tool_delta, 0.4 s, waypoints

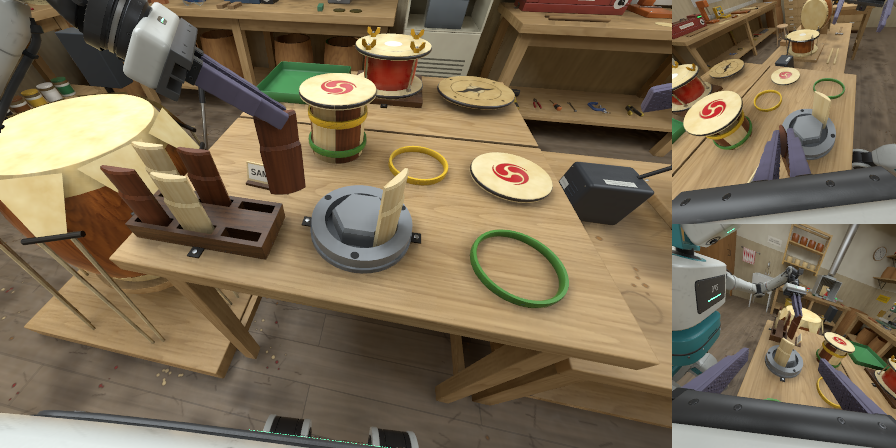R 320 126 203, -90 36 26, 21 -16 96, 128. L -88 182 370, 73 65 23, 29 0 -96, 13. Base. Head 6 49. Camera 403, 0 76 65, 100 0 0

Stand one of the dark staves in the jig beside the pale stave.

R500500500 L538510546539500466487 B500500500
